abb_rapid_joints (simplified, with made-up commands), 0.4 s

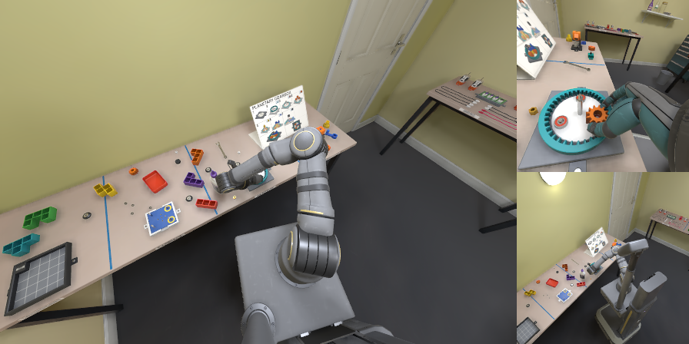R joints 23 67 60 118 78 -97 27, 439 59 34, 55 -10 -83, -22 -98 -3, 18, tips 13 18 104, 13 59 105, 6 38 54. Torso joints 473. Base. Camera 9 143 716, 55 -13 -82, -23 -97 0
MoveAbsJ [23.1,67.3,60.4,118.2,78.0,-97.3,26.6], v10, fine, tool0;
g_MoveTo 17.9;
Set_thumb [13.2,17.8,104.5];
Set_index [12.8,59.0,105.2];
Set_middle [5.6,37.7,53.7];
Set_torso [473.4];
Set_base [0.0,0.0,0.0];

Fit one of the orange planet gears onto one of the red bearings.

MoveAbsJ [23.4,66.4,61.2,118.3,78.9,-97.6,25.9], v10, fine, tool0;
g_MoveTo 21.0;
Set_thumb [13.6,15.4,104.6];
Set_index [13.6,61.2,105.6];
Set_middle [5.6,37.7,54.1];
Set_base [0.0,0.1,0.0];
